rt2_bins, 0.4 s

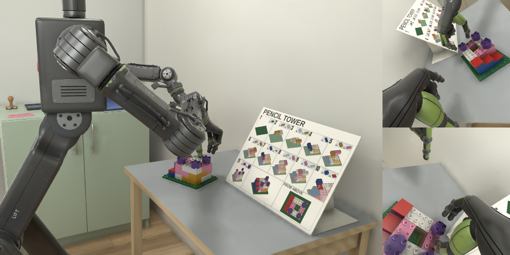R 450 102 106, 1 0 -100, 79 61 1, 50, tips 15 14 124, 24 78 125, 6 79 125, -10 40 62, -22 39 56. L 423 319 145, 1 0 -100, -60 80 -1, 71, tips 15 12 123, 15 -105 124, 6 -44 74, -10 -40 66, -21 -39 60. Base. Camera 68 -1175 549, 24 94 -26, 97 -24 3

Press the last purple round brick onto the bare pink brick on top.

0 117 47 144 129 128 128 0 128 112 127 128 145 127 128 145 128 128 128 130 128 128 130 128 128 128 128 128 128 64 128 128 128 128 128 128 128 128 128 128 128 128 128 128 128 128 128 128
